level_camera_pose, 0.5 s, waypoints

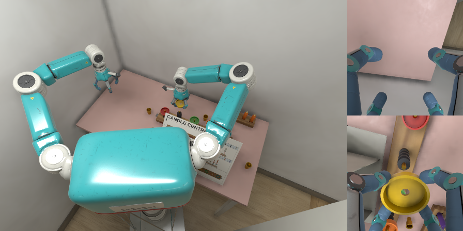R 38 936 689, 0 100 0, 83 0 55, 53, tips 0 -32 123, 33 0 122, 0 34 123, -34 0 123. L -356 843 737, 0 100 1, 47 1 -88, 78, tips 0 45 123, 45 0 123, 0 -45 123, -45 0 123. Base. Camera 1177, 0 84 54, 100 0 0
R509734422500600500583500555053t500500500i500500500m500500500r500500500 L411711434500600501547501412078t500500500i500500500m500500500r500500500 B500500500

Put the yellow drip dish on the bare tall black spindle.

R508748422500600500583500555038t500515495i478501493m499476491r523501492 Lm500499500
